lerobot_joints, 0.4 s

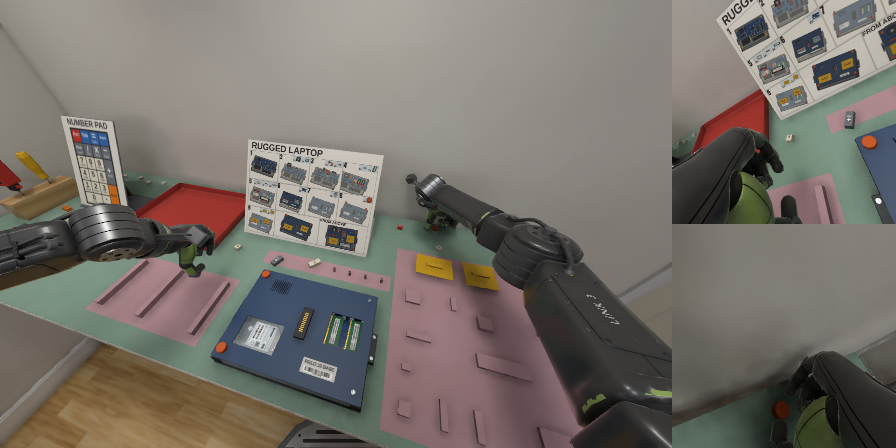R joints 77 22 -87 38 -133 78 -89, 672 -345 785, -1 1 -100, 39 -92 -1, 16, tips 17 25 106, 17 68 108, 6 43 74, -10 40 66, -22 39 59. L joints 120 76 -123 129 61 -62 61, 430 300 906, -1 1 -100, -100 -1 1, 15, tips 17 -25 107, 18 -68 108, 6 -44 74, -10 -40 66, -21 -39 60. Torso joints 344. Base. Head 0 42. Camera 106 1 1319, 74 0 -67, 0 -100 0
{"right_j1.pos": 77.5, "right_j2.pos": 21.6, "right_j3.pos": -87.0, "right_j4.pos": 37.6, "right_j5.pos": -132.9, "right_j6.pos": 77.8, "right_j7.pos": -89.5, "right_grip.pos": 16, "right_thumb_x.pos": 16.9, "right_thumb_y.pos": 25.1, "right_thumb_z.pos": 106.3, "right_index_x.pos": 17.1, "right_index_y.pos": 68.1, "right_index_z.pos": 107.7, "right_middle_x.pos": 6.1, "right_middle_y.pos": 43.4, "right_middle_z.pos": 74.0, "right_ring_x.pos": -10.1, "right_ring_y.pos": 40.1, "right_ring_z.pos": 66.2, "right_little_x.pos": -21.6, "right_little_y.pos": 39.3, "right_little_z.pos": 59.3, "left_j1.pos": 120.1, "left_j2.pos": 76.4, "left_j3.pos": -122.9, "left_j4.pos": 128.9, "left_j5.pos": 61.4, "left_j6.pos": -62.1, "left_j7.pos": 60.6, "left_grip.pos": 16, "left_thumb_x.pos": 17.5, "left_thumb_y.pos": -25.2, "left_thumb_z.pos": 106.6, "left_index_x.pos": 17.6, "left_index_y.pos": -67.9, "left_index_z.pos": 108.0, "left_middle_x.pos": 6.5, "left_middle_y.pos": -43.5, "left_middle_z.pos": 74.5, "left_ring_x.pos": -9.6, "left_ring_y.pos": -40.5, "left_ring_z.pos": 65.8, "left_little_x.pos": -20.9, "left_little_y.pos": -39.4, "left_little_z.pos": 59.8, "t1.pos": 343.6, "forward.pos": 0.0, "left.pos": 0.0, "turn_left.pos": 0.0, "pan.pos": 0.0, "tilt.pos": 42.1}

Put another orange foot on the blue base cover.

{"right_j1.pos": 76.6, "right_j2.pos": 21.0, "right_j3.pos": -87.3, "right_j4.pos": 36.3, "right_j5.pos": -133.1, "right_j6.pos": 76.5, "right_j7.pos": -89.3, "right_grip.pos": 16, "right_thumb_x.pos": 16.9, "right_thumb_y.pos": 24.9, "right_thumb_z.pos": 106.7, "right_index_x.pos": 16.8, "right_index_y.pos": 68.4, "right_index_z.pos": 107.6, "right_middle_x.pos": 6.5, "right_middle_y.pos": 43.4, "right_middle_z.pos": 73.9, "right_ring_x.pos": -10.2, "right_ring_y.pos": 40.3, "right_ring_z.pos": 65.8, "right_little_x.pos": -20.8, "right_little_y.pos": 39.5, "right_little_z.pos": 59.4, "left_j1.pos": 120.1, "left_j2.pos": 76.3, "left_j3.pos": -122.9, "left_j4.pos": 128.9, "left_j5.pos": 61.4, "left_j6.pos": -62.1, "left_j7.pos": 60.6, "left_grip.pos": 16, "left_thumb_x.pos": 17.6, "left_thumb_y.pos": -25.8, "left_thumb_z.pos": 106.9, "left_index_x.pos": 17.6, "left_index_y.pos": -68.0, "left_index_z.pos": 108.0, "left_middle_x.pos": 6.5, "left_middle_y.pos": -43.5, "left_middle_z.pos": 74.6, "left_ring_x.pos": -9.6, "left_ring_y.pos": -40.2, "left_ring_z.pos": 65.3, "left_little_x.pos": -20.7, "left_little_y.pos": -39.4, "left_little_z.pos": 59.9, "t1.pos": 343.6, "forward.pos": 0.0, "left.pos": -0.1, "turn_left.pos": 0.0, "pan.pos": 0.0, "tilt.pos": 42.1}
